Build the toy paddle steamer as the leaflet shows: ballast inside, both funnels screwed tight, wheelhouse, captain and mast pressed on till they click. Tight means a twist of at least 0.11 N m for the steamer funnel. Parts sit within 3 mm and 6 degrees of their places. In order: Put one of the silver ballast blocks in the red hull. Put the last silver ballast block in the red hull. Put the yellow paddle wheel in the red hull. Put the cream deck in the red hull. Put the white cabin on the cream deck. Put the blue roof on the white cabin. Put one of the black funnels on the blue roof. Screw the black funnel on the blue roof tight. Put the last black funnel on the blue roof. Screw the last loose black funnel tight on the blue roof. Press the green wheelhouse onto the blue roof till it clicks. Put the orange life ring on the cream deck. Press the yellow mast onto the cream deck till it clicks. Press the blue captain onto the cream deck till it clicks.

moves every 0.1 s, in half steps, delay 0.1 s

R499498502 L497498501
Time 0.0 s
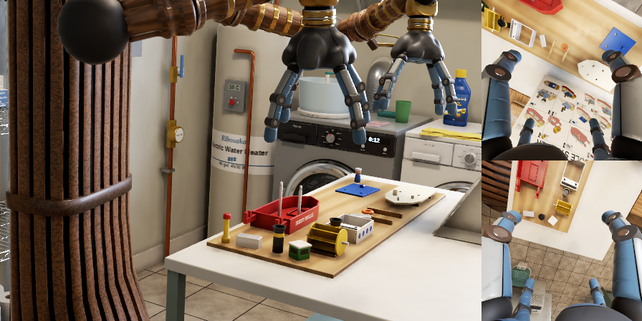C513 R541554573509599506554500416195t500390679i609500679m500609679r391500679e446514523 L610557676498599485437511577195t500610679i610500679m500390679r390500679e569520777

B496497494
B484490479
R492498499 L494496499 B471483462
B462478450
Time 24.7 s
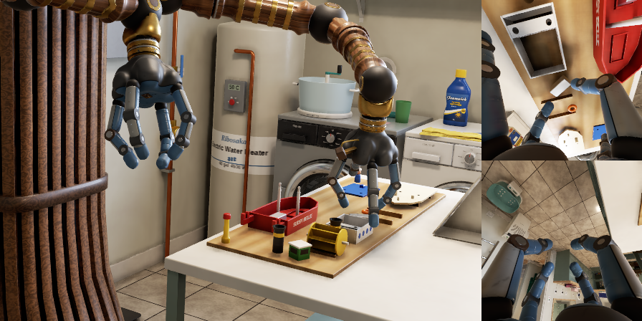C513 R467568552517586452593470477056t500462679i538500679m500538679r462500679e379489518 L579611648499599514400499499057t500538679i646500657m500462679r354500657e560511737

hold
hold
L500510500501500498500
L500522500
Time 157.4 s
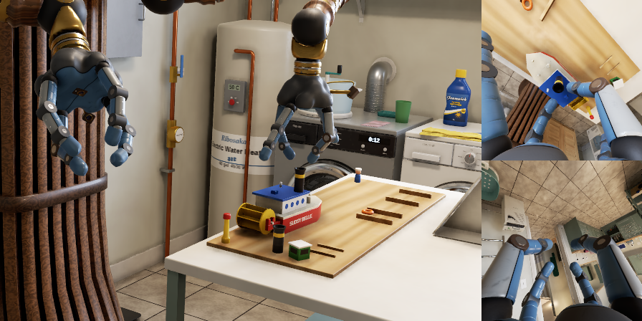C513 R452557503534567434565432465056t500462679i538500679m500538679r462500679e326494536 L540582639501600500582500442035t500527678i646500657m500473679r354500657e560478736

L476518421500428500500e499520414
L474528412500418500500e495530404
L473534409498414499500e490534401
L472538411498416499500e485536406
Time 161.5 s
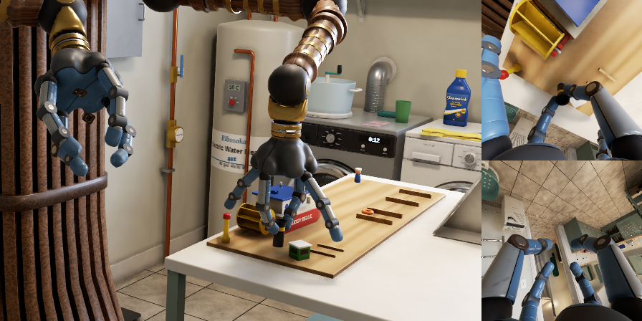C513 R452557502534567434565432465056t500462679i538500679m500538679r462500679e326493536 L528609593500600500566500575016t500519679i636500665m501483678r364500665e552499688

L502420545500488500500i492500505r508500505e517450545
L504424574500480500500i492500505r507500504e522446567
L508432594499474502500i492500505r507500504e524448583
L506444604501470503500i491500504r507500504e521454590
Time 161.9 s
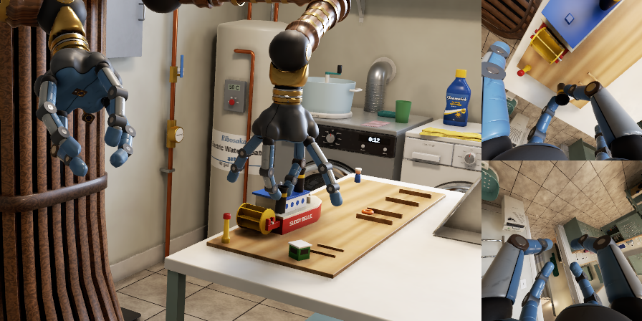C513 R452557502534567434565432465056t500462679i538500679m500538679r462500679e326493536 L528592602501600499558500581016t500519679i626500672m501483678r373500671e555487698

L505452610502468501500i492500504m499514493r506500503e515460592
L504458612502468501500r506500503e510460599
L506466613501468503500r505500503e505464601
L505474614503468503500e500466603
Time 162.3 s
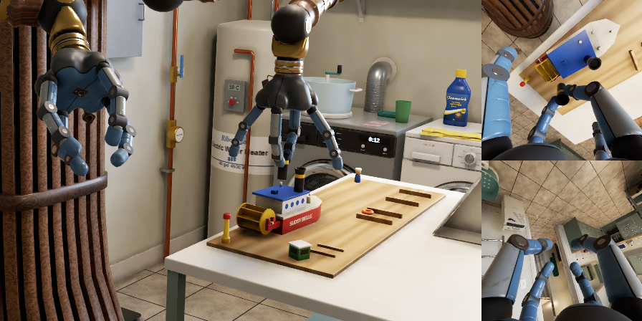C513 R452557503534567434565432465056t500462679i538500679m500538679r462500679e326493536 L530581625501600499538501593016t500519678i616500677m500483679r381500675e559476720

L506488608502470501500e496478592
L505508592502474501500e496494577
L503532556502484501500e501514538
L502552521502494501500e506532501
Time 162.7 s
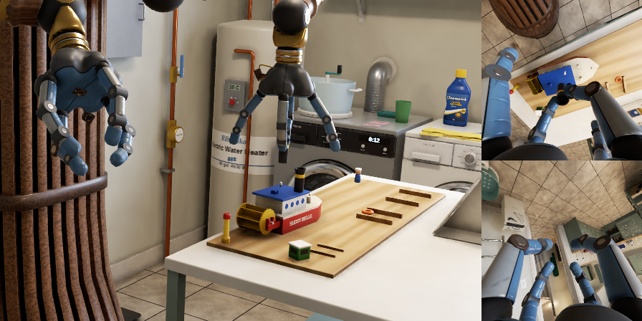C513 R452557503534567434565432465056t500462679i538500679m500538679r462500679e326493536 L531578648501600499516501599016t500519678i615500677m500482679r384500677e558471742

L499550502e507534484
L500536500e506526492
L498518504500500500500e502514495
hold
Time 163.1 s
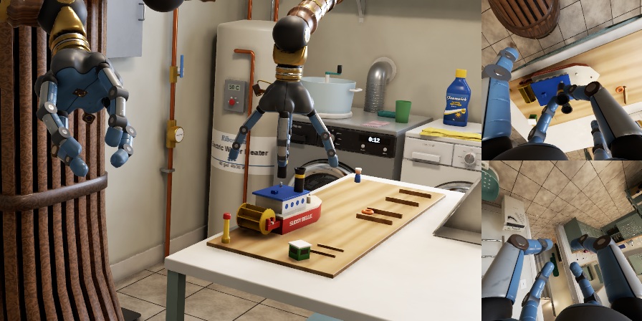C513 R452558502534567434565432465056t500462679i538500679m500538679r462500679e326493536 L531588650500600500513500599016t500519678i615500677m500482679r384500677e559477742

L498498504
hold
hold
hold
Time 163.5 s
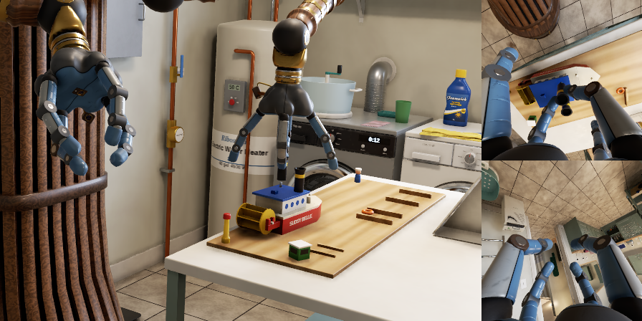C513 R452557503534567434565432465056t500462679i538500679m500538679r462500679e326493536 L531589650500600500513500599016t500519678i615500677m500482679r384500677e560477742

hold
hold
hold
L497500501
L497506501
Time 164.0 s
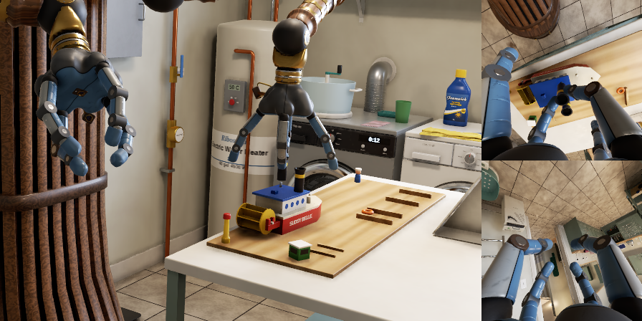C513 R452557502534567434565432465056t500462679i538500679m500538679r462500679e326493536 L531589650500600500513500599016t500519678i615500677m500482679r384500677e560477742

L499510502
L498510504
L498508504
hold
